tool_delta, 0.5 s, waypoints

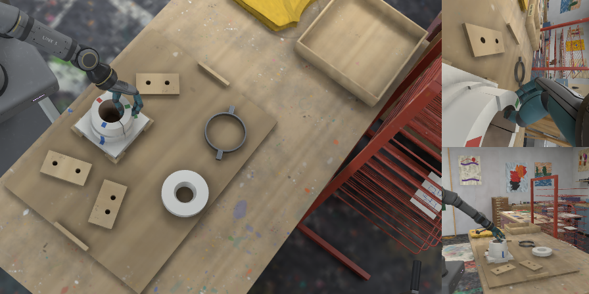R -64 1727 707, 6 82 -57, 98 5 17, 17, tips 12 24 104, 17 55 105, 3 53 104. Base. Camera 1847, 11 94 33, 99 -12 0

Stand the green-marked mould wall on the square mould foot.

R503499503500500500487t500500500i502501500m500500500 B500500500
